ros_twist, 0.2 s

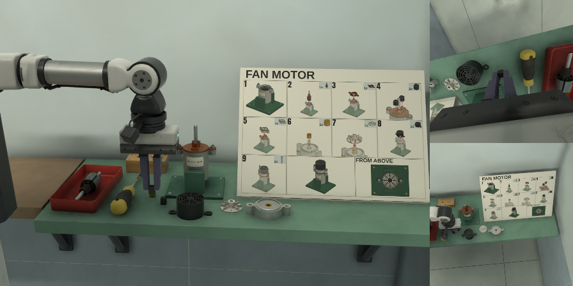R 584 -245 64, -1 0 -100, 1 100 0, 11. Camera -285 -422 472, 94 5 -34, 6 -100 0

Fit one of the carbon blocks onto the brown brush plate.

twist: {linear: {x: 0.014, y: -0.011, z: 0.235}, angular: {x: 0.00, y: 0.00, z: 0.00}}
gripper: {position: 0.009}
